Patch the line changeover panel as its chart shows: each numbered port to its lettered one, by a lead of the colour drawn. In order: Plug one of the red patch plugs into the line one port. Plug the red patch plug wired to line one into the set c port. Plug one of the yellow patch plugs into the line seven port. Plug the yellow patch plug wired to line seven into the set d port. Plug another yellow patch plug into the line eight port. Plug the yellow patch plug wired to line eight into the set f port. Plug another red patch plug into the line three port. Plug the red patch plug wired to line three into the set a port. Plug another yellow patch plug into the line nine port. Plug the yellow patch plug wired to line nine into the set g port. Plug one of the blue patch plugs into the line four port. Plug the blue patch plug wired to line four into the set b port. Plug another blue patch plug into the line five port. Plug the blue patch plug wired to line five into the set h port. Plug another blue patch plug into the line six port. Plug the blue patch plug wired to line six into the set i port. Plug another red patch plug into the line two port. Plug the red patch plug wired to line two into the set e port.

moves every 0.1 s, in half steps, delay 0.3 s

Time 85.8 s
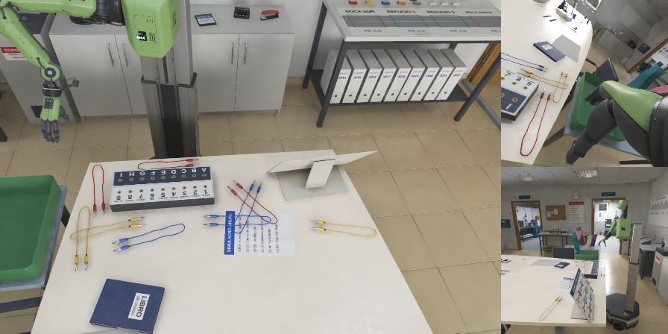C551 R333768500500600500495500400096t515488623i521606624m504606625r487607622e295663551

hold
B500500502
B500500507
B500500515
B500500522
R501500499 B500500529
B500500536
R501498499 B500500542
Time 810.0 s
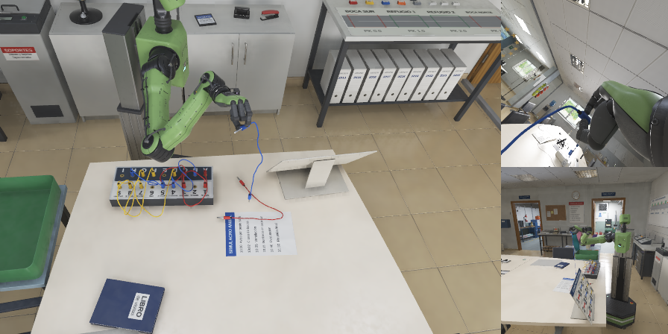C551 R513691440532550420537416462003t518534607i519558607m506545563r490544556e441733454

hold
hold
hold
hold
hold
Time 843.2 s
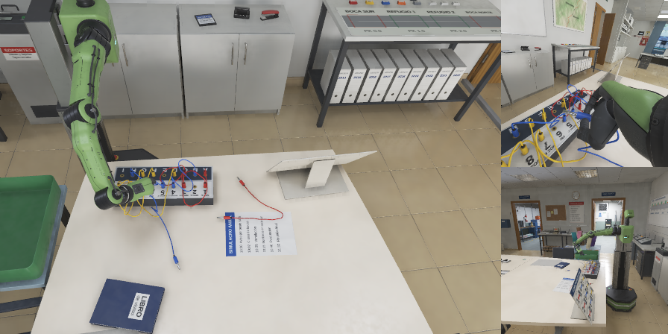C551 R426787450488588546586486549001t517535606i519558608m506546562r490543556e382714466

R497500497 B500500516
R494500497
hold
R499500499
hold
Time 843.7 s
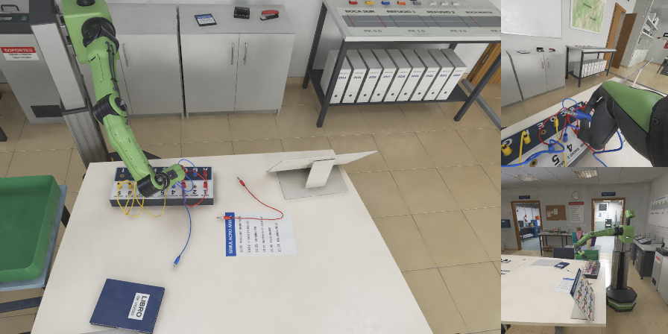C551 R446787464480588543577487562001t517535606i519558608m506546562r490543556e400714474

hold
R496498504500490492500
R488496508499478482500
R483496511500464470500
R480492514500456459500
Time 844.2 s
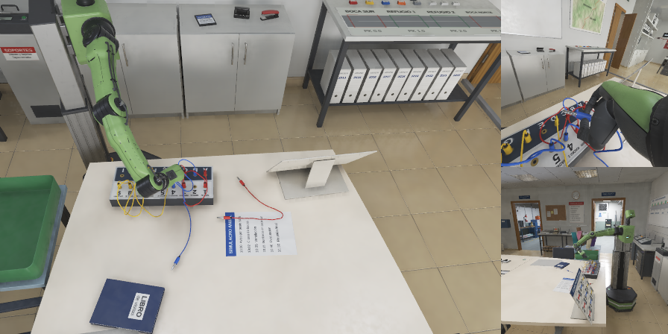C551 R445787464481588544577486562001t517535606i519558608m506546562r490543556e400714474

R480490514503452451500
R480490514503452448500t502511495i502490494
R481490512503454445500t502513494i502488493
R483490511505456441500t502515492i502486491
R484492509506460439500t503517491i502484490
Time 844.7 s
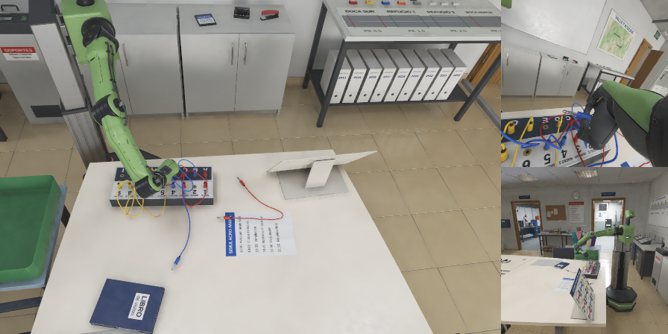C551 R442785466496592540545466583001t517535606i519558608m506546562r490543556e399715474

R484496509505466438500t503519489i503483488
R483502508505470435500t503521487i504481487
R480510505502474432500
R476522498498482431500
R468534492495492431500t503516491i504484490
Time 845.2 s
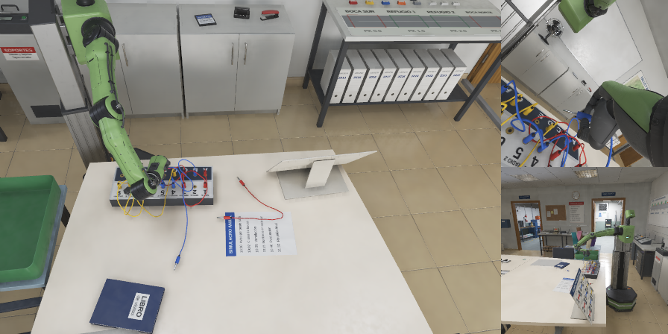C551 R438783469529583548487454588001t517536606i518558607m506546562r490543556e396717473

R452554484488502432500t502512494i502488493m500500499r500501499
R442570485482508437500t502509496i502491495
R447570511483504453500
R463558540485494470500t502512494i503489493
R481538550492490486500t502514492i503487492m500500501r500499501
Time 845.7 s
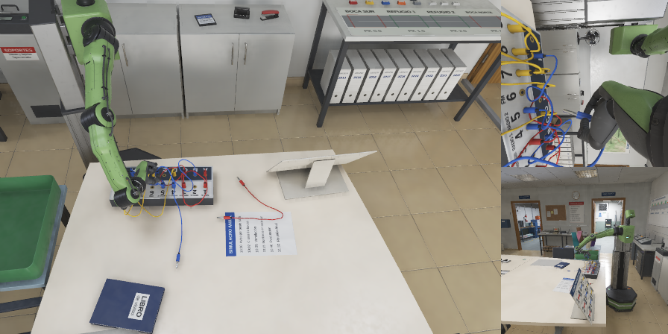C551 R432790468568553550453479586001t517536606i518558607m506546562r490543556e386725473

R491520546497490497500t502516491i502485490
R498508527499492501500t503518489i501483489
R500500508t503517490i504484490
Rt502515491i503486492
Rt502511494i502490495m500500499r500501499
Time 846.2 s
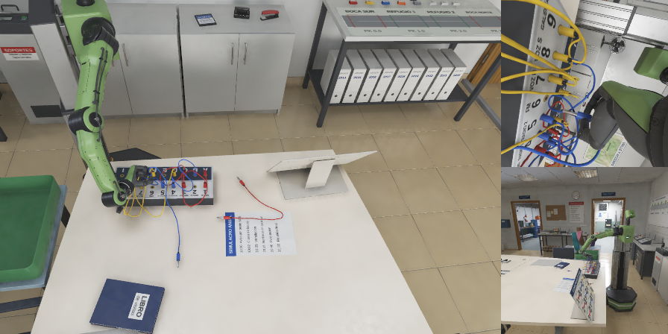C551 R423803477579537549447500585001t517536606i518558607m506546562r490543556e376728473

Rt502510495i502491496
hold
R499506501499502501500t501510495m500500501
R497516500497506506500
R496526501495510510500
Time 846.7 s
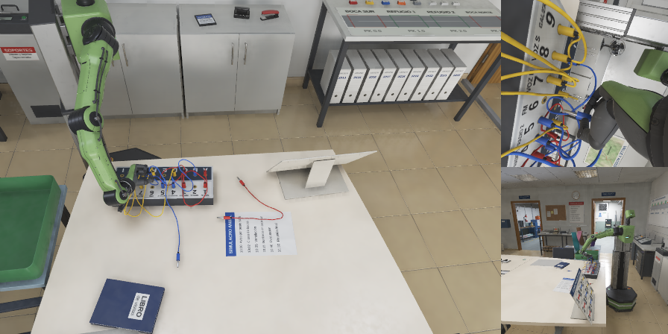C551 R423803478578538550446501584001t517536606i519558608m506546562r490544555e376727473

R496532501494514514500
R496534501495514513500
R497528500497514506500
R500518500499510501500
R500508500
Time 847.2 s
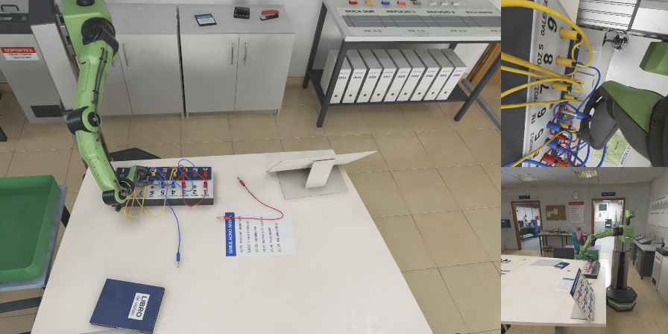C551 R423808478578545543452500588001t517536606i519558608m506546563r490544555e375728473

hold
hold
R500502500510510499500
R499506499518518499500
R499510499513516499500t502511494i501490494r500499501
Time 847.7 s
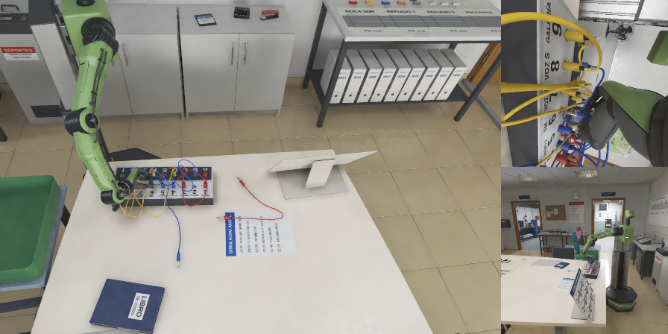C551 R422813477580548537458500591001t517536606i519558608m506546563r490544555e372730474

R500512500504510499500t502510495i501491495
R501512501500506500500
R501508501500504500500
hold
hold
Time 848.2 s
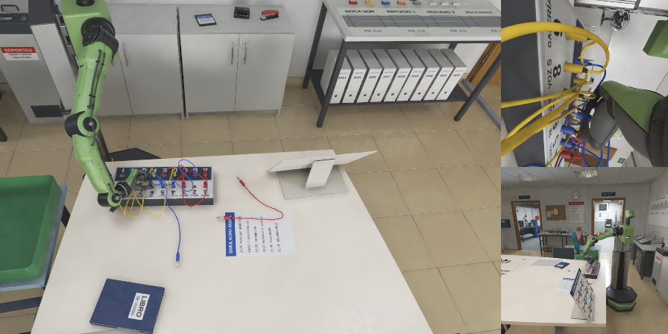C551 R422815477584544532468492594001t517536606i518558608m506546563r490543556e369737476

hold
R500504500500502500500
R500508500500504500500
R500512500500506500500
R500516500499508501500
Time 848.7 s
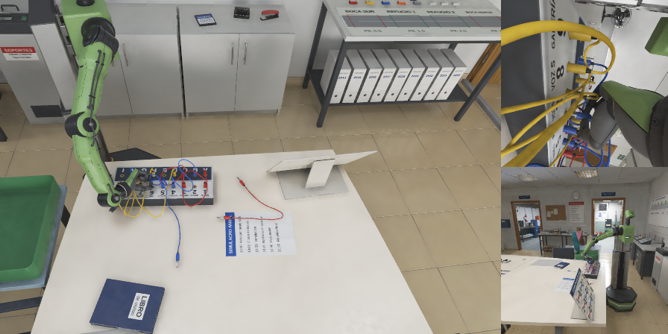C551 R422816477584544531470492595001t517536606i519558608m506546563r490543556e369738477

R500518500499508501500t502512494i502489494
R500520500500508500500t502514492i502487492
R500522500500510500500t503516491i502485491
R499524499500510500500t504518489i501483489
R499524499499510499500t506520488i501482488
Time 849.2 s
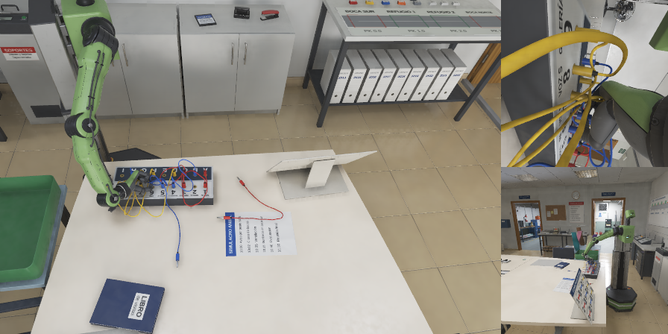C551 R422819477586544526475492597001t517536606i519558608m506546563r490543556e368740478

R500524500497508500500t507520488i502481487
R500520500499506501500
R499516501500506500500
hold
hold
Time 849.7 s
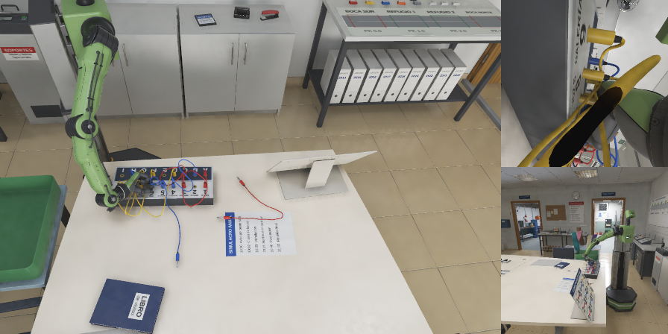C551 R423822477587544520482492598000t512537605i518559608m506546563r490543556e366744480

hold
R500510500t507513493i503487492m500499502r500499502
R500508500t506501499i501498498m500499506r500499505
R500506500499500499500t505492503i499507500m500498508r500497507
Rt505491501i499509500r500498507
R499504501t503490502i499509501m500500503r500499505
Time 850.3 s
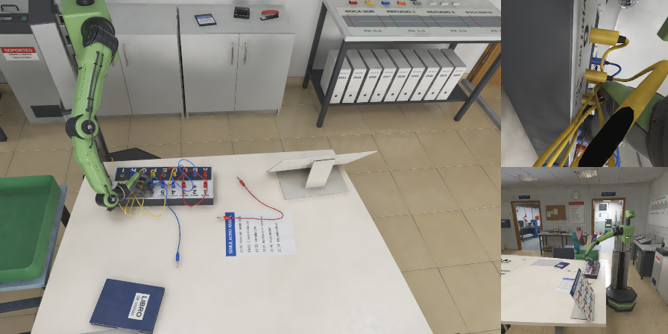C551 R423823477588545519484491598000t512537605i518558608m506545563r490543556e366745481

Rt500496500i499506501m500500503r500500503
R500496503500498497500m500500503
R500478500504492496500m500500503
R499456499510484496500t500501500i500501500m500500504
R490434495513476496500m500500502
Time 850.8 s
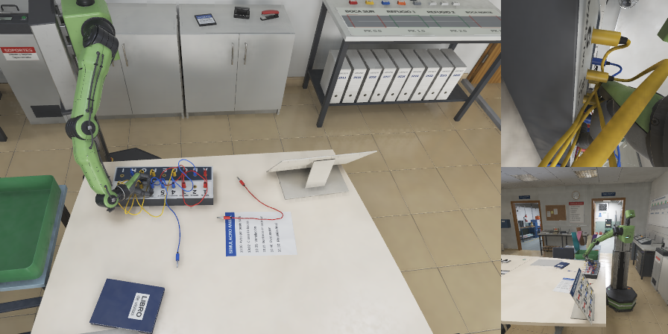C551 R422824476588545519484491598014t518526607i517568608m506544571r490540565e366745481

R480416491517472495500i500499500m500501500
R476412489519472494500i500498500m500500499
R475420491517474495500i500497500
R480438494513478496500
R486456497509484497500
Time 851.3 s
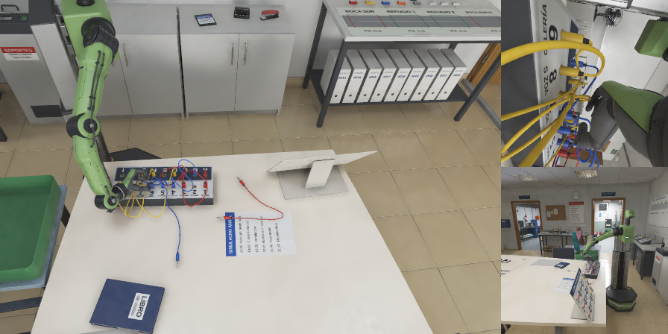C551 R420810476584539537468482593014t517527607i517569608m506543575r490540566e370739477

R492474500504490499500
hold
hold
hold
R523492495497498506500
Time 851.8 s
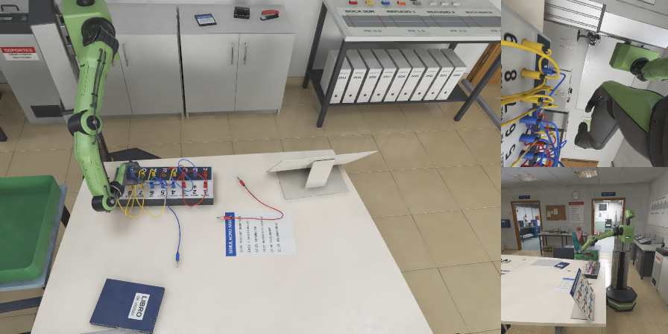C551 R415795475577533555451475584013t517527607i517567608m506543574r490540566e373734475

R547482489494496514500
R575470484489494527500
R593462482486494538500
R591462483487502551500
R580470486488512558500
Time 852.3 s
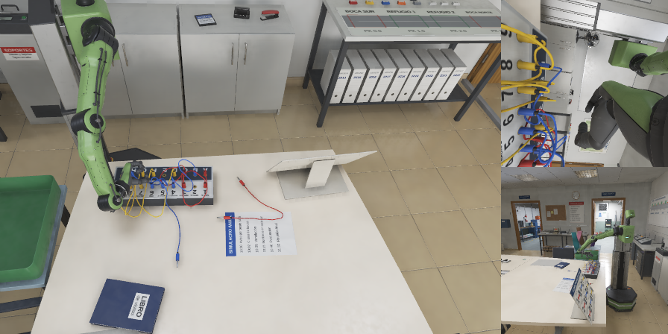C551 R422792473573540556451473583012t517527607i517567608m506543574r490540566e377732474

R563482485490522559500
R550492486491530561500
R540498484492536559500
R536502486494540555500
R533504485496544551500
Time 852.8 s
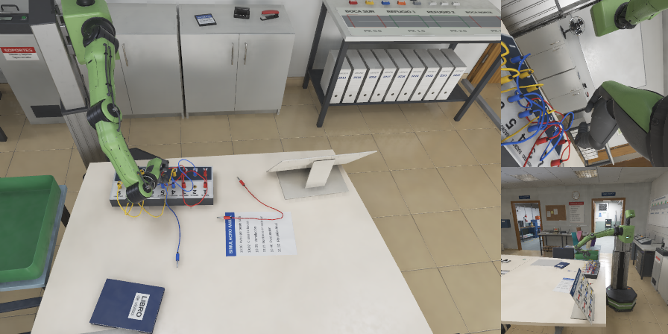C551 R442786468547577544476463590012t517527607i517567608m506543574r490540566e394720473

R533504485497546549500
R533504485500550547500
R534504484500554544500
R537504484502554540500
R537502484504556537500
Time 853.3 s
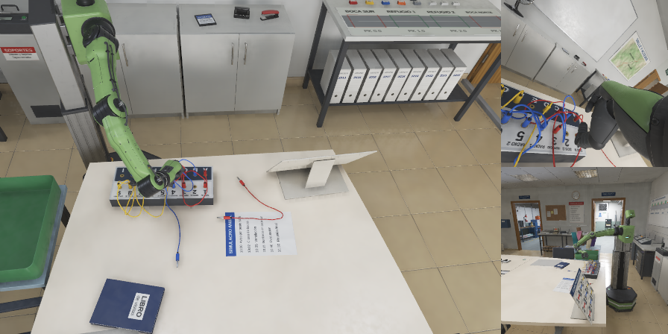C551 R451788463516595528531468590012t517527607i517567608m506543574r490540566e400715474

R537500484507560534500
R539500483507560531500
R536498483508554526500
R532496484508546520500
R526498487507536513500
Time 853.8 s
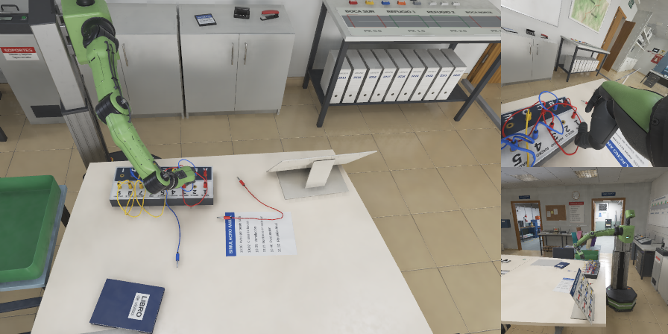C551 R460788459495595530581486557012t517527607i517567608m506543574r490540566e402713475

R519498491505526509500
R510500496501514504500
hold
R500500500500500500500
hold
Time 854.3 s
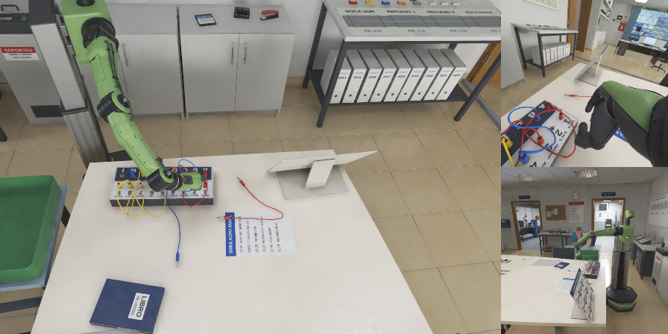C551 R467787456493592538597497525012t517527607i517567608m506543574r490540566e404712475

hold
B505500495
B515500486
B526499475
R504502502 B535499466
R503502500 B544498458
B552498450
